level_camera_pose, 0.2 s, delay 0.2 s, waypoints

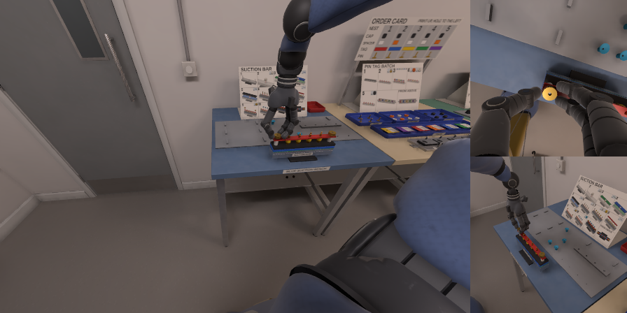R 165 321 545, 0 100 0, 94 0 35, 26, tips 0 -25 176, 15 23 178, -15 23 178. Base. Camera 429, 0 63 78, 100 0 0
R541580386500600500594500535026t500500500i500500500m500500500 B500500500

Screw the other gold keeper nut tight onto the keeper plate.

R542580386500600500548500587016t500505500i500496500m500495500
